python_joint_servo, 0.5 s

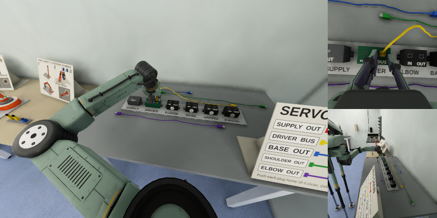R joints -74 95 77 114 -85 -78 -42, 756 121 73, 44 -5 -89, 0 -100 5, 25. Torso joints 619. Base. Camera 237 10 502, 71 9 -70, 12 -99 0
arm.servo_j([-1.300, 1.659, 1.345, 1.982, -1.481, -1.358, -0.729])
arm.gripper.move(0.025)
torso.move(0.619)
base.move(0.000, 0.000, 0.000)

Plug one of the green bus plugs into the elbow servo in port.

arm.servo_j([-1.341, 1.749, 1.210, 1.980, -1.626, -1.437, -0.712])
torso.move(0.618)
